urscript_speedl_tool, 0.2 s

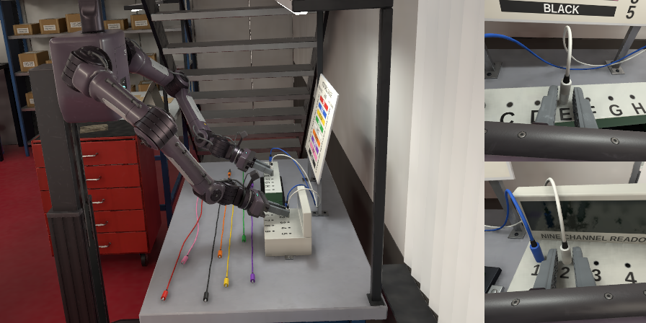R 102 698 1558, 89 43 15, 17 1 -99, 19. L 70 671 1885, 89 42 -17, -18 -1 -98, 19. Base. Camera 1630, -2 32 95, 100 5 0

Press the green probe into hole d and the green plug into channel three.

speedl(in_tool([0.028, 0.001, -0.078, 0.00, 0.00, 0.00]), a=5) # right
rq_move(211) # right
speedl(in_tool([0.023, -0.010, -0.077, 0.00, 0.00, 0.00]), a=5) # left
rq_move(211) # left
set_base([0.000, 0.000, 0.00])
